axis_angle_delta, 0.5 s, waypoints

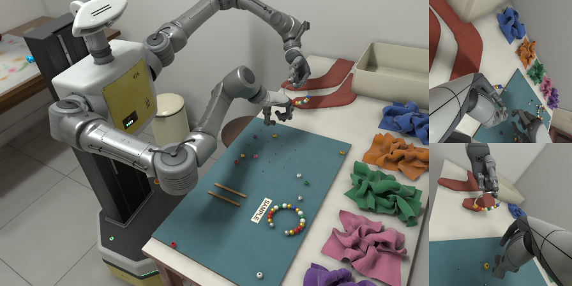R 597 165 68, 10 2 -99, 75 65 9, 10, tips 17 32 122, 18 70 123, 7 47 80, -11 43 71. L 603 308 139, 1 -98 -17, -58 -14 80, 1, tips 17 -39 134, 17 -63 135, 7 -49 68, -11 -47 60. Camera 888 -717 786, -41 64 -65, 89 45 -11

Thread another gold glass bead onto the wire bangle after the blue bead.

right position: -0.8 -1.3 -1.2; rotation: -0.11 0.84 -0.54 6.1; gripper: 1.0; index: 0.0 0.0 0.0; middle: 0.0 0.0 0.0; ring: -0.1 0.0 -0.1
left position: 0.0 0.0 0.0; gripper: 0.0; thumb: 0.8 -1.5 -0.5; index: 0.3 1.7 -0.7; middle: 0.0 0.0 0.0; ring: 0.0 0.0 0.0
